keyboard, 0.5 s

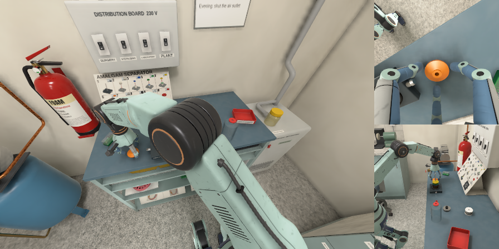R -273 533 338, -1 100 0, -71 0 71, 62, tips 0 -39 147, 34 20 146, -33 20 146. Base. Head -11 46. Camera 573, 0 72 70, 100 0 0

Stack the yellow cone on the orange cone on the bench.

> d48 r79 w12 e2 z7
